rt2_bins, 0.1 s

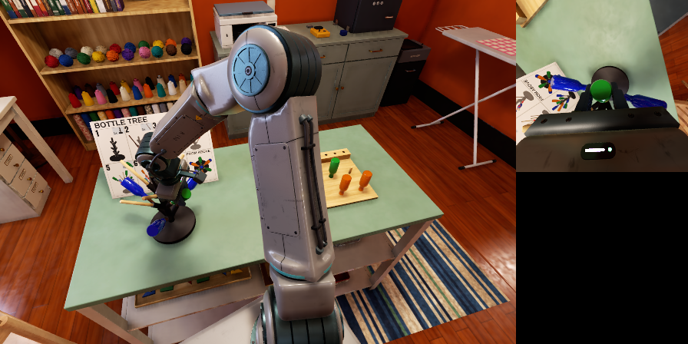R 503 84 204, 19 -12 -97, -78 59 -22, 33. Base. Head -28 46. Camera -22 112 789, 62 -33 -71, -47 -88 -1

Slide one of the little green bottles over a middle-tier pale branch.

0 128 128 128 128 128 128 135 128 128 128 128 128
